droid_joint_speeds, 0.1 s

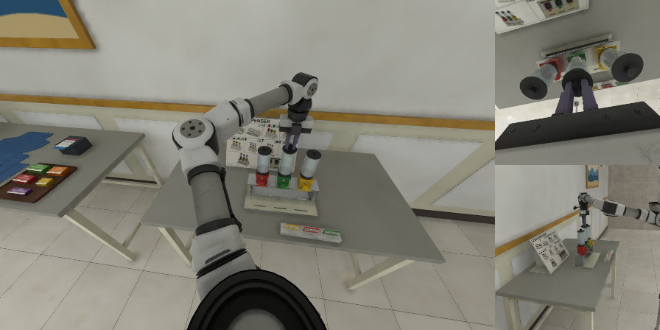R joints -33 104 84 84 76 97 129, 796 -96 326, 0 0 -100, -1 -100 0, 16. Torso joints 676. Base. Head 7 44. Camera 252 10 722, 72 9 -69, 12 -99 0

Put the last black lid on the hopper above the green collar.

[0.00, -0.03, 0.02, 0.01, 0.01, -0.02, 0.04, 0.92, 0.000, 0.000, 0.000, 0.00, 0.00, 0.00]
